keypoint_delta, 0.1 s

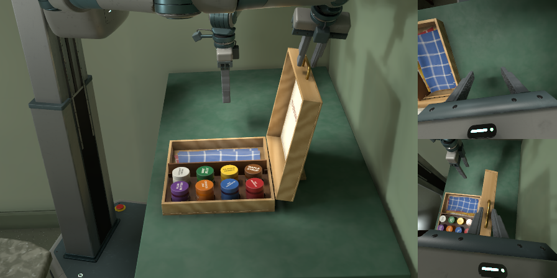R 220 589 1315, -12 87 47, 99 14 -1, 24. L 13 823 1618, 0 100 0, 1 0 100, 80. Base. Camera 1751, -3 52 85, 100 5 0

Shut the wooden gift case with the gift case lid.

R499507504500499499500499499 L500500500500500500500500500
